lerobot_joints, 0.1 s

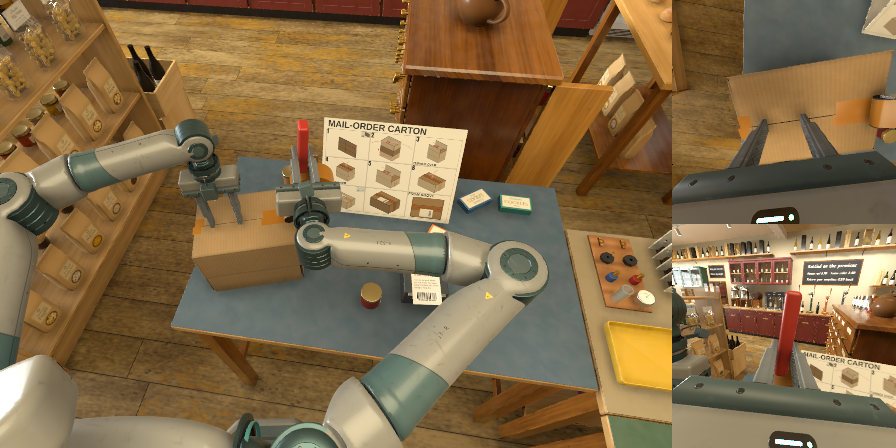R joints 95 56 -93 139 7 -75 97, 672 -214 411, 99 13 -7, 12 -99 -11, 22. L joints 98 13 -94 81 103 -91 -106, 633 1 216, -8 -1 -100, 12 -99 0, 60. Torso joints 750. Base. Camera 53 -288 1029, 57 0 -82, -2 -100 -2
{"right_j1.pos": 95.3, "right_j2.pos": 56.0, "right_j3.pos": -93.0, "right_j4.pos": 138.5, "right_j5.pos": 6.7, "right_j6.pos": -74.9, "right_j7.pos": 96.6, "right_grip.pos": 17, "left_j1.pos": 98.3, "left_j2.pos": 12.9, "left_j3.pos": -93.7, "left_j4.pos": 80.7, "left_j5.pos": 102.6, "left_j6.pos": -90.7, "left_j7.pos": -105.6, "left_grip.pos": 47, "t1.pos": 750.0, "forward.pos": 0.0, "left.pos": 0.0, "turn_left.pos": 0.0}

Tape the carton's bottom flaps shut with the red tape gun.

{"right_j1.pos": 96.8, "right_j2.pos": 52.4, "right_j3.pos": -94.2, "right_j4.pos": 139.0, "right_j5.pos": 7.4, "right_j6.pos": -78.9, "right_j7.pos": 95.1, "right_grip.pos": 0, "left_j1.pos": 98.1, "left_j2.pos": 12.7, "left_j3.pos": -93.7, "left_j4.pos": 80.4, "left_j5.pos": 102.7, "left_j6.pos": -90.8, "left_j7.pos": -105.8, "left_grip.pos": 47, "t1.pos": 748.3, "forward.pos": -0.1, "left.pos": -0.2, "turn_left.pos": 0.0}
